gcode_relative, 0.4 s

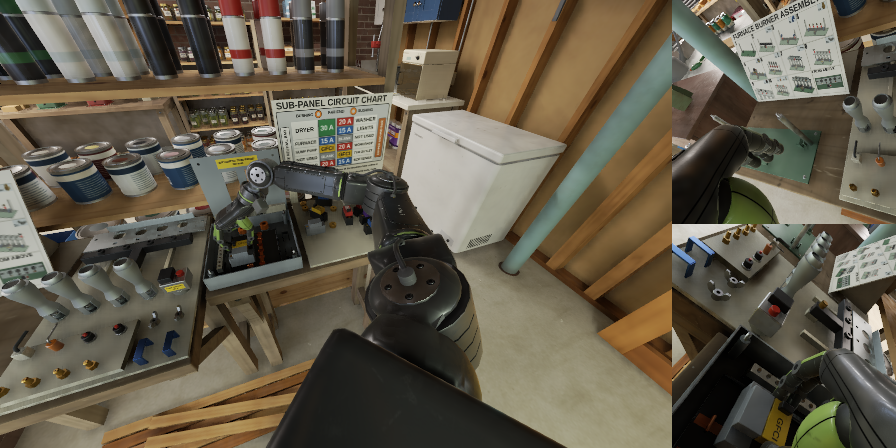R 520 -336 907, 1 2 -100, 69 73 2, 36, tips 15 21 124, 24 72 125, 6 72 125, -10 43 56, -22 42 51. L 575 137 1145, 0 0 -100, -100 0 0, 96, tips 15 12 123, 21 -106 124, 4 -106 125, -13 -107 122, -28 -104 102. Base. Head -61 40. Camera 64 -76 1355, 37 -67 -64, -88 -48 0

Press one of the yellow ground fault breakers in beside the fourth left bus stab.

T1 G91 G1 X0.2 Y-0.1 Z0.3 A0.0 B0.0 C0.0 S45.3
T1 M100 (thumb) 0.2 -4.8 -0.1
T1 M100 (index) 0.3 3.3 0.0
T1 M100 (middle) 0.2 3.2 0.1
T1 M100 (ring) 0.2 -1.3 2.1
T2 G91 G1 X-0.2 Y-0.3 Z0.2
